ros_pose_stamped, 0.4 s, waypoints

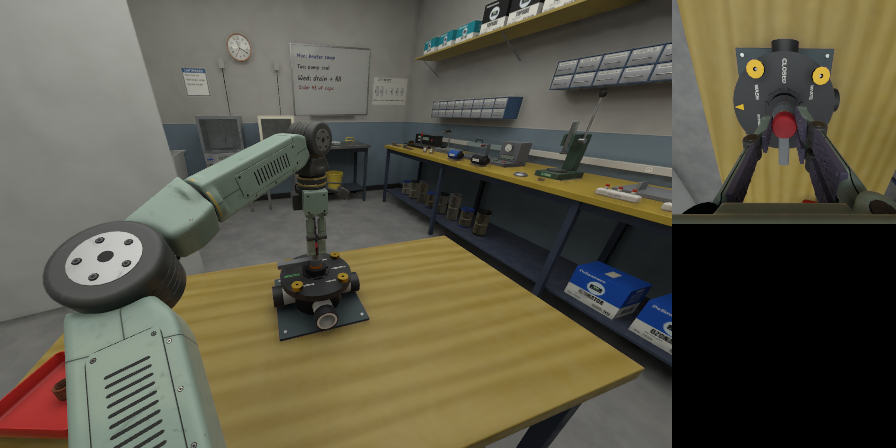R 710 -229 176, 0 0 -100, -98 19 0, 28. Base. Camera 238 -42 468, 80 -42 -43, -46 -89 0
pose: {position: {x: 0.7098, y: -0.2290, z: 0.1757}, orientation: {x: 0.637, y: -0.771, z: 0.000, w: 0.001}}
gripper: {position: 0.0276}
base: {forward: 0.0000, left: 0.0000, turn_left: 0.000}

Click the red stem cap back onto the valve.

pose: {position: {x: 0.7098, y: -0.2291, z: 0.1634}, orientation: {x: 0.631, y: -0.775, z: 0.001, w: 0.002}}
gripper: {position: 0.0184}
base: {forward: 0.0000, left: 0.0002, turn_left: 0.000}
